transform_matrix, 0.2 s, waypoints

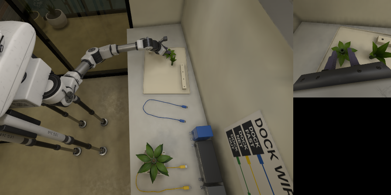R 855 447 64, 66 34 -67, 45 -89 0, 34. Base. Camera 704 -344 906, -3 43 -90, 100 -4 -5
matrix: 0.599 0.453 0.660 0.855 0.300 -0.892 0.339 0.447 0.742 -0.005 -0.670 0.064; gripper: 0.034
base: 0.000 0.000 0.000

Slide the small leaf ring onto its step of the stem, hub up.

matrix: 0.599 0.453 0.661 0.865 0.300 -0.892 0.339 0.452 0.743 -0.005 -0.670 0.048; gripper: 0.031
